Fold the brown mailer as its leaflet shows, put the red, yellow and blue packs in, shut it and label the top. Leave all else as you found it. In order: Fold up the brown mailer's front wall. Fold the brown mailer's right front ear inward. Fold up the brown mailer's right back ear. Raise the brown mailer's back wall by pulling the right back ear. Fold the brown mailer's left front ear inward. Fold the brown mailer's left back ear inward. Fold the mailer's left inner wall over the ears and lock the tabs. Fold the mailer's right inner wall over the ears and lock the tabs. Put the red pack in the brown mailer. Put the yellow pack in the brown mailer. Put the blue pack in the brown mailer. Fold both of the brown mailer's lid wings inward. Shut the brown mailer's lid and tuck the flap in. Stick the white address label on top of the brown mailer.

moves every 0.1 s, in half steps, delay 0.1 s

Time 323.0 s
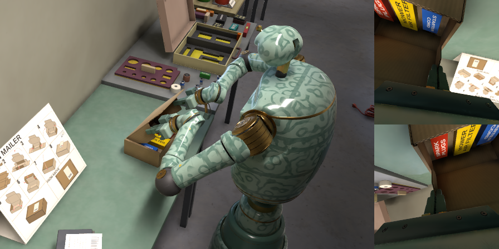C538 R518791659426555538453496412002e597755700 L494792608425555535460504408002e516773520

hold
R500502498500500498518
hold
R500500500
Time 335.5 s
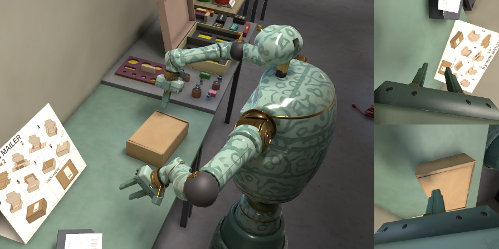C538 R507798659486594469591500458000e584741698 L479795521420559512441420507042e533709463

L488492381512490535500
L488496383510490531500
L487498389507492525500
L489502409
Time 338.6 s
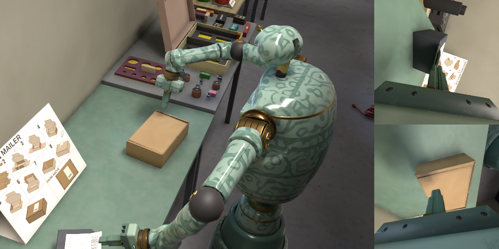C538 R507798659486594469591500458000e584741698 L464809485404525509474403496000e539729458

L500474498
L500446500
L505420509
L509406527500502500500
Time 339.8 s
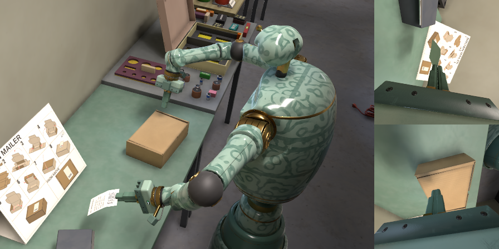C538 R507798659486594469591500458000e584741698 L475789521408532522468405502000e536721459

L537500608499512494500
L537500608499512494500
L537500608499514494500
L535500609499514494500
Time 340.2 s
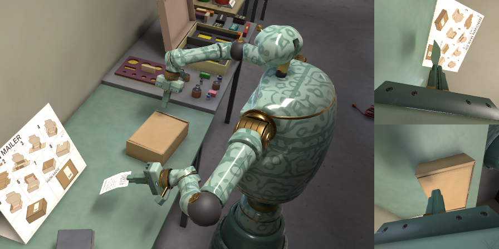C538 R507798659486594469591500458000e584741698 L483789543411536529464407506000e539745461

L537498608499514494500
L537500608499514494500
L537500606499514494500
L537500606501514494500e490588588
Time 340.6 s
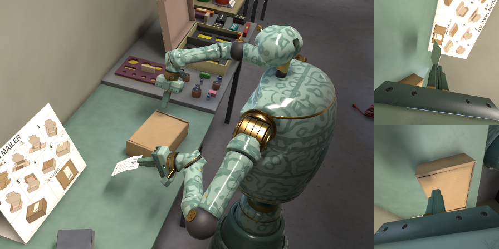C538 R507798659486594469591500458000e584741698 L490789566416540537461409510000e539769475

L537498606501514494500e489578596
L537498608499512494500e492570602
L537500608499512494500e495560607
L537500606499514494500
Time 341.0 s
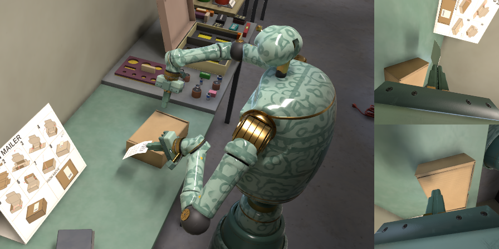C538 R507797659486594469591500458000e584741698 L497789588421544544458410514000e537784496

L537500606499514494500
L537498606499512494500
L537500606499512494500
L537502606499512494500e502510597
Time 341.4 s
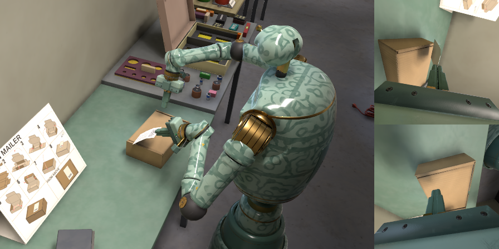C538 R507798659486594469591500458000e584741698 L504789610428547550455412518000e538791519

L537508604500510496500e503504594
L534514599e511502589
L527516577
L518512552
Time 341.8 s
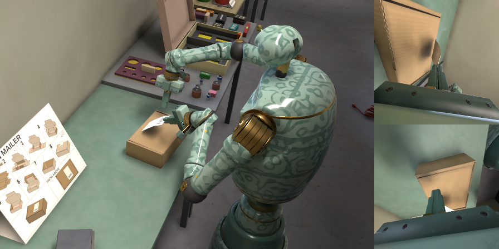C538 R507798659486594469591500458000e584741698 L511791632432549554455413521000e540792537

L509506523
L503502506
hold
hold
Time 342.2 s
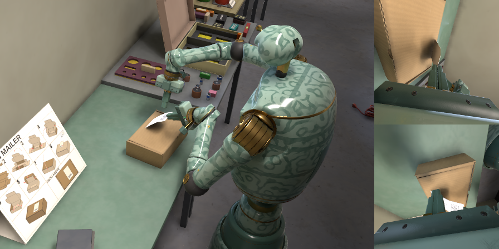C538 R507798659486594469591500458000e584741698 L513792637432549554455413521000e540792540

R490504483 L502500496
R478508466 L501504492502502500500
R472512455 L503516492
R475514457 L505526491
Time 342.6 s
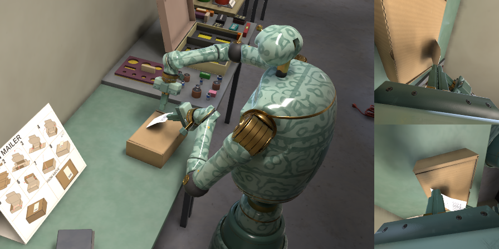C538 R503799653486594469591500458000e579742694 L513793636432549555455413521000e540792538

R477516458 L511532495
R479518460 L513532494
R479522458 L513532492
R481524462 L515532492
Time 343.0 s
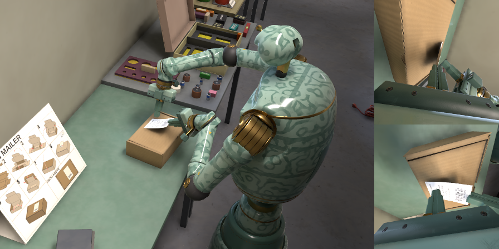C538 R499803645486594469591500458000e574745688 L515800635432549555455413521000e542793535

R489526475 L515532492
R497528492 L515528492
R500526500 L511516495
R502522500
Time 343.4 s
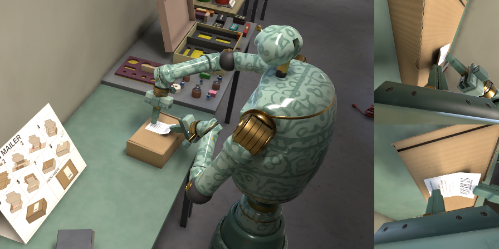C538 R497809642486594469591500458000e572748685 L518806633432549555455413521000e543794533

R500518498 L502500500
R502520498
hold
R500520500
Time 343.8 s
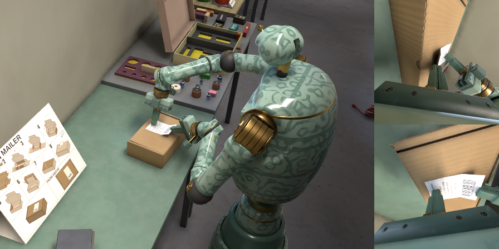C538 R497810642485594469591500458000e572748685 L518806633432548555455413521000e543794533

hold
hold
L500496500498500498514e494498503
L502494500
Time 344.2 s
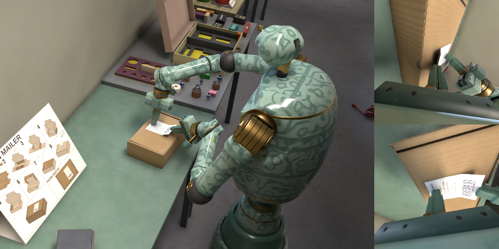C538 R497810642485594469591500458000e572749685 L518806633432549555455413521004e543794533

L507492495495504489500
R500518500 L519492490489508479500
R502506498 L522490483487514475500
R505496495 L517490478485520476500
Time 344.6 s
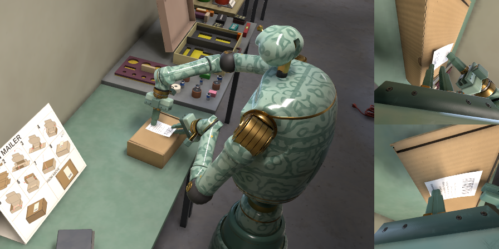C538 R497810642485594469591500458000e572748685 L521804631441559555446421529014e543794533

R527488487 L498482452487524477500
R548486476 L479472428488524481500
R544498479 L463462414490522485500
R525514487 L455456411490520487500
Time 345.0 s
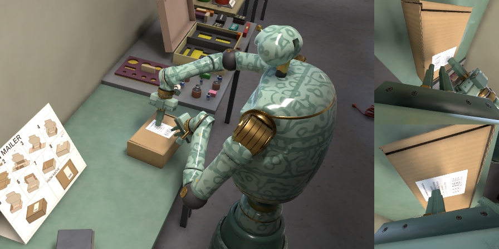C538 R504808638485594469591500458000e576748689 L518799618460571558443431545014e536790521

R510524497 L452458415490514487500
R504522500 L457462427491510489500
R502520502 L474476455
L488490483498502498500
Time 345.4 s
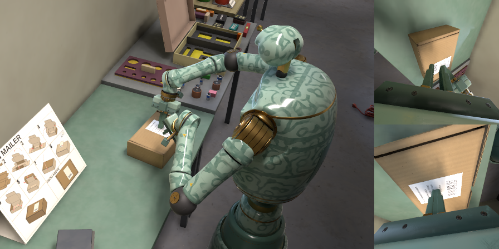C538 R505810638485594469591501458000e577749689 L511792604470577557442438553014e527781508

hold
hold
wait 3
R502518500
R502506500
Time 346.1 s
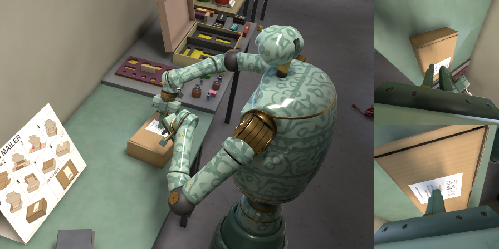C538 R505810638485594469591501458000e577749689 L511792604470577557442438553014e527781507

R506496499
R531488486e510486517
R551486476
R548500478
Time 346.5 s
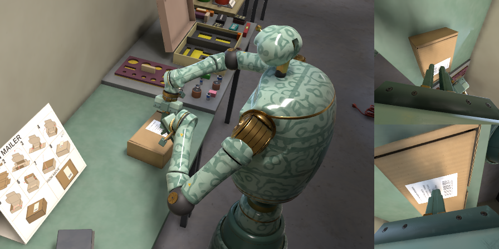C538 R510808635485594469591500458000e579748692 L510792604470577557442438553014e526781507

R527514489
R509522495
R502520498
R502518498
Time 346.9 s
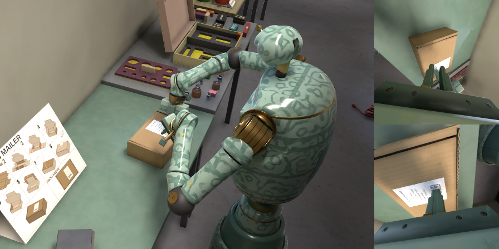C538 R514810634485594469591501458000e580749693 L511792604470577557442438553014e526781507

hold
hold
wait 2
L498500500
hold
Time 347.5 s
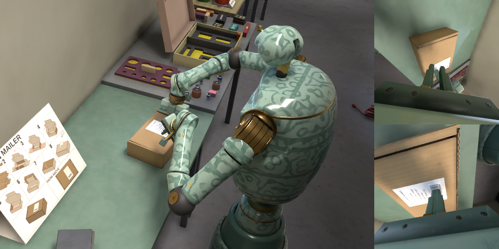C538 R514810634485594469591501458000e580749693 L511792604470577557442438553014e526781507

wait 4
L496502500
hold
hold
hold
R502496498
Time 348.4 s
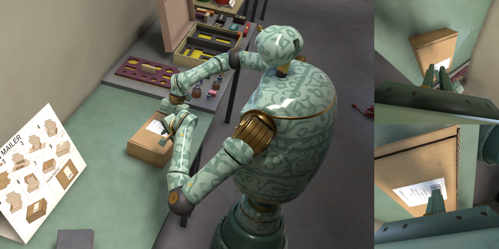C538 R514810634485594469591501458000e580749693 L510792604470577557442438553014e526781507

R502468502500500498540 L498498500498500498540
R508434517500500500540 L495494491498500496540
R519416538500500500540 L491488479497500494540
R531428561500500500540 L489486473497500492530
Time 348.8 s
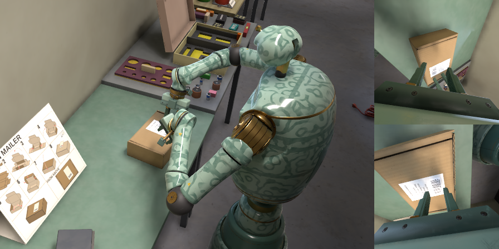C538 R516800638485594469591500458042e582742697 L509791602472578555441440554058e525779506

R540448580500500498538 L487488473495500491500
R543462592 L487488473495500491500
R543466593 L489488473495500491500
R540472578 L488488471497500490500
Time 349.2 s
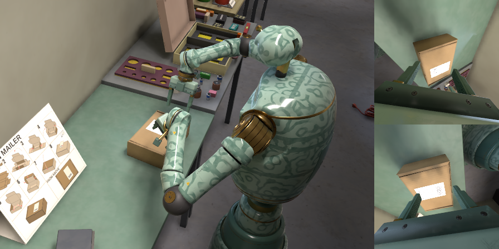C538 R524790655485594469591500458080e596736706 L506789596477582553437446556079e522774501

R529480559 L489488473497500492500
R516490532 L492492483
R505496511500498500500
L500500500
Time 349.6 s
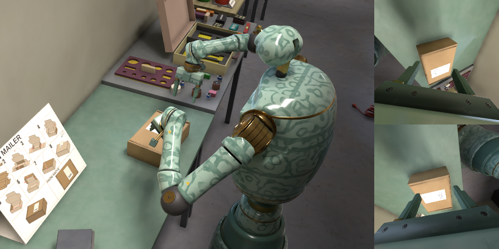C538 R527788663486594469591500458080e602735709 L505787593480583552435449557079e521771498

R500500500500500500500
hold
hold
L502500500
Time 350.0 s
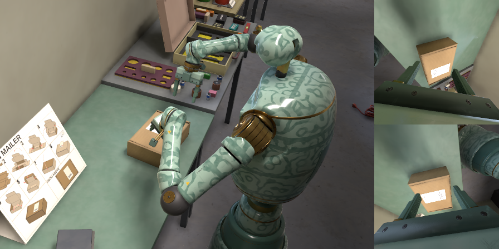C538 R527788663486594469591500458080e602735709 L505787593480583552435449557079e520771498

hold
hold
hold
hold
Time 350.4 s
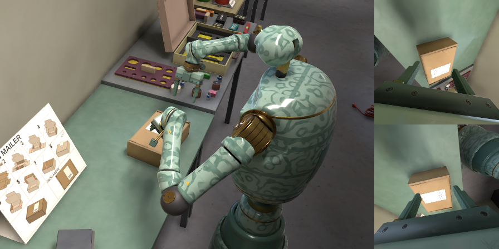C538 R527788663486594469591500458080e602735709 L505787593480583552435449557079e521771498

done
